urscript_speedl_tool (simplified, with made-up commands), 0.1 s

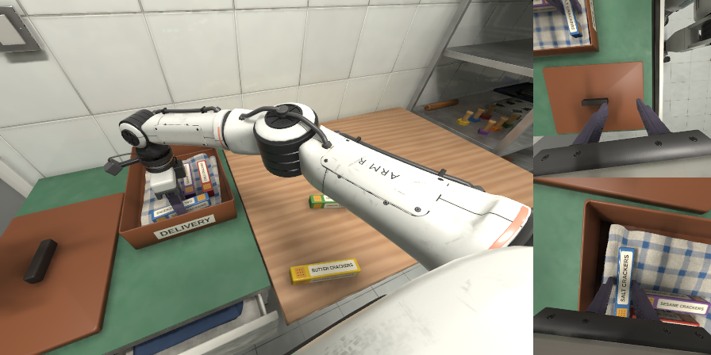R -244 463 351, 1 100 0, -37 0 93, 41. L -463 315 111, 0 100 0, 43 0 -90, 66. Base. Head -25 44. Camera 497, 0 69 72, 100 0 0

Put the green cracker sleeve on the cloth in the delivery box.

right: speedl(in_tool([0.000, 0.000, -0.079, 0.00, 0.00, 0.00]), a=5)
right: rq_move(174)
left: speedl(in_tool([0.000, 0.000, 0.000, 0.00, 0.00, 0.00]), a=5)
left: rq_move(124)
set_base([0.000, 0.000, 0.00])
set_head([0.00, 0.00])
